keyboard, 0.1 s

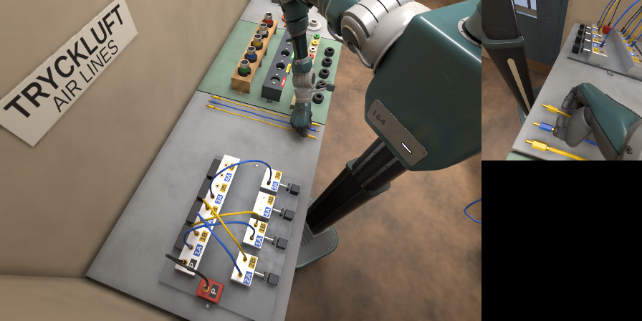R 300 801 582, 40 92 -7, -39 10 -91, 7, tips 17 31 106, 18 63 108, 6 43 74, -10 40 66, -21 39 59. Base. Camera 821, 1 88 48, 100 -2 0

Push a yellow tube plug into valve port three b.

> r1 x1
